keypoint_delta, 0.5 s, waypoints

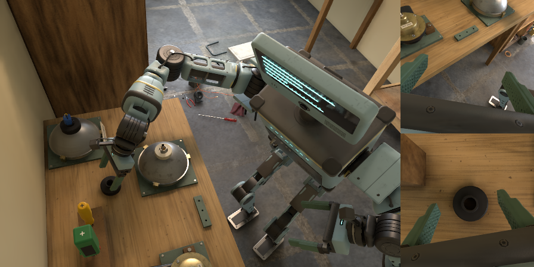R -220 882 510, -40 89 -24, -52 0 85, 85. L 328 745 316, -72 60 35, 47 5 88, 110. Base. Camera 1807, 7 78 62, 100 -9 0

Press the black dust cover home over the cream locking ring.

R499557498500499501500499501 L500500500
